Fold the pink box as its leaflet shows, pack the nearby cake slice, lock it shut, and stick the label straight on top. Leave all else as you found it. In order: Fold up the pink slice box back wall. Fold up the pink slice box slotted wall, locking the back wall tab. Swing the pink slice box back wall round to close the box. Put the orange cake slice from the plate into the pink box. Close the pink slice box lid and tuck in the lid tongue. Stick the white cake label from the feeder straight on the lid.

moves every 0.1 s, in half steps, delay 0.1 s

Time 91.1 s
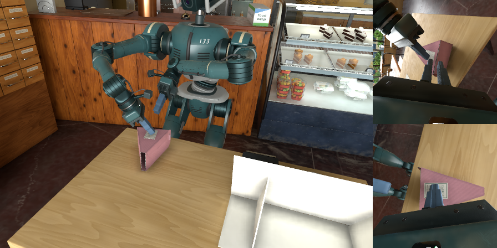C531 R474634447554584505510500400000e416580514 L475621469466562429508577564013e549573458

R501490509
R502486518
R501494522
R501506520
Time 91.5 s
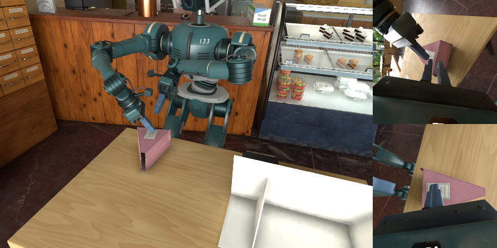C531 R474632449554584505510500400000e414579515 L474621469466562429508577564013e549573458

R502514511
R500516504
R500510500
R500508500
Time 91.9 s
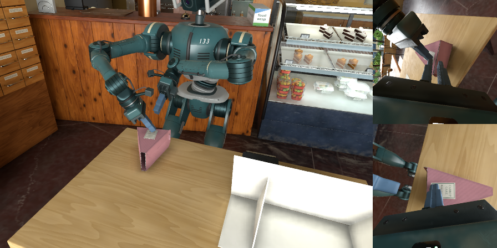C531 R474634452554584505510499400000e412579517 L474621469466562429508577564013e549573458

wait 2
R500494500502500501540 L500490500500500500540
R498480499501500503540 L500478500500500500540
R494464498500500500540 L500470500500500500540
R487456500500498500540e496474505 L499470502500500500540
